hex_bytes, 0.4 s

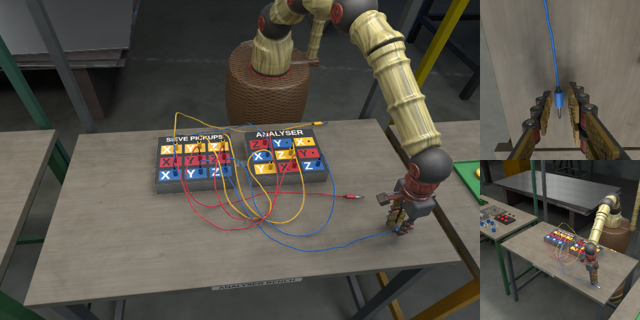R 479 773 449, 17 98 3, -16 -1 99, 24. Base. Camera 809, 2 75 66, 100 -3 0

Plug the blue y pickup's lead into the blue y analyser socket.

81E80488E817800805FFF800800800
